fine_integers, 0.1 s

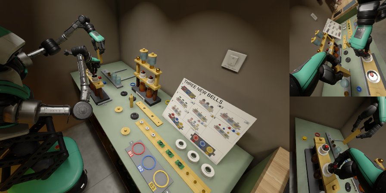R 525 5 988, 4 3 -100, 72 69 5, 4, tips 16 35 124, 24 55 125, 7 54 126, -10 43 56, -22 42 51. L 620 101 1084, 0 0 -100, -41 91 0, 18, tips 15 -30 124, 23 -63 125, 6 -63 125, -10 -43 56, -22 -41 51. Base. Camera 298 -860 1443, 49 61 -62, 80 -60 4
52537,490,98762,12161,28633,667,442,1587,3520,12443,2420,5528,12541,659,5395,12584,-1002,4319,5598,-2160,4166,5066,61994,10147,108368,6656,-30660,45,1767,1463,-3015,12406,2335,-6281,12524,645,-6284,12506,-1044,-4301,5596,-2180,-4134,5069,0,0,0

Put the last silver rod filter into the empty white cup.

52566,488,97905,12155,28648,614,0,1815,4618,12129,2213,4746,12242,629,5164,12470,-1014,4332,5585,-2120,4085,5121,62036,10139,108361,6655,-30657,43,304,1579,-4105,12106,2251,-5813,12330,612,-5777,12315,-1022,-4290,5584,-2137,-4135,5061,-1,7,2
